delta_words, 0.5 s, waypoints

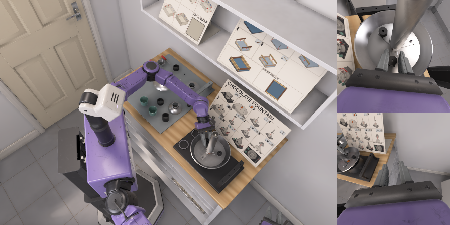R 431 1071 186, 39 54 75, 89 0 -46, 31. L 212 1210 567, 21 69 -69, -96 0 -29, 28. Base. Camera 1325, 0 85 53, 100 0 0

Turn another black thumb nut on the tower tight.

R left 1 L left 7 up 1 away 18 tipaway 0 close 1 B500500500
